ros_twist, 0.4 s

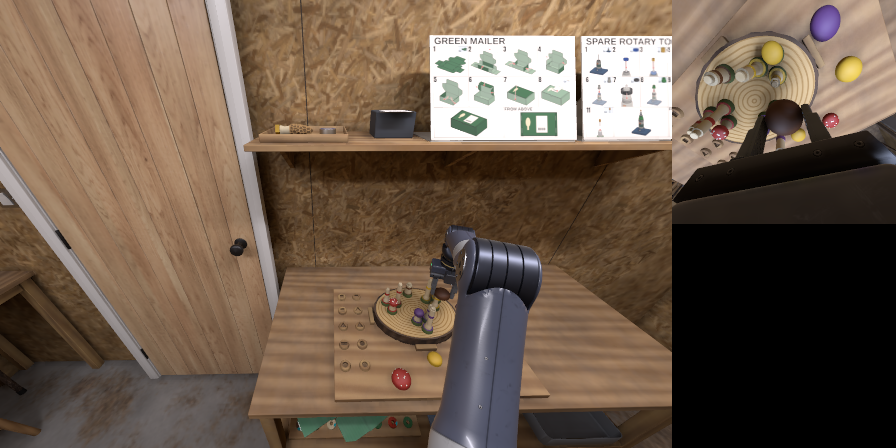R 586 -224 174, -1 0 -100, -34 -94 0, 50. Base. Camera 32 151 760, 87 -1 -49, -1 -100 0

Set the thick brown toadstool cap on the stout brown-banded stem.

twist: {linear: {x: 0.189, y: 0.131, z: 0.019}, angular: {x: 0.00, y: 0.00, z: 0.00}}
gripper: {position: 0.041}
cmd_vel: {linear: {x: 0.000, y: 0.000}, angular: {z: 0.000}}
